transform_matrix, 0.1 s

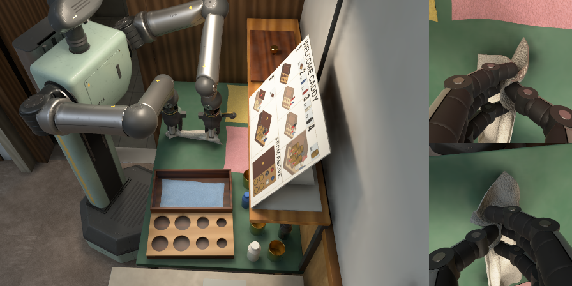R 299 135 887, -9 19 -98, -38 90 21, 0, tips 0 -11 143, 23 -6 142, 0 7 148, -23 -2 144. L 446 196 884, -9 19 -98, 40 -89 -20, 0, tips 0 14 143, 23 8 143, 0 -4 148, -23 7 143. Base. Camera 908 -696 2065, -28 55 -78, 89 45 0
right matrix: -0.920 -0.382 -0.091 0.299 -0.393 0.899 0.195 0.135 0.008 0.215 -0.977 0.887; gripper: 0.000; thumb: 0.000 -0.011 0.143; index: 0.023 -0.006 0.142; middle: 0.000 0.007 0.148; ring: -0.023 -0.002 0.144
left matrix: 0.914 0.396 -0.087 0.446 0.406 -0.895 0.186 0.196 -0.004 -0.205 -0.979 0.884; gripper: 0.000; thumb: 0.000 0.014 0.143; index: 0.023 0.008 0.143; middle: 0.000 -0.004 0.148; ring: -0.023 0.007 0.143
base: 0.000 0.000 0.000

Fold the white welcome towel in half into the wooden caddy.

right matrix: -0.920 -0.384 -0.081 0.304 -0.392 0.904 0.169 0.124 0.008 0.187 -0.982 0.878; thumb: 0.000 0.002 0.137; middle: 0.000 -0.007 0.142; ring: -0.023 -0.005 0.143
left matrix: 0.914 0.398 -0.076 0.451 0.406 -0.901 0.151 0.185 -0.008 -0.169 -0.986 0.875; thumb: 0.000 0.002 0.138; middle: 0.000 0.009 0.142
